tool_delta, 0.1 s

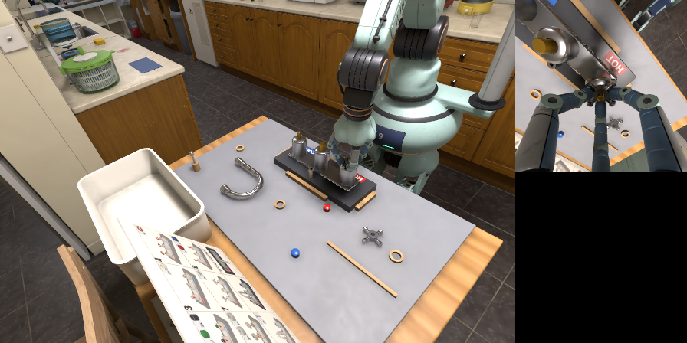R 180 485 552, 1 100 6, 81 3 -58, 19, tips 0 -22 146, 19 11 147, -8 4 146. Base. Camera 1472, -8 66 75, 99 12 0

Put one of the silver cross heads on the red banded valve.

R501500487500500500522t500493500i506504500m485509501 B500500500
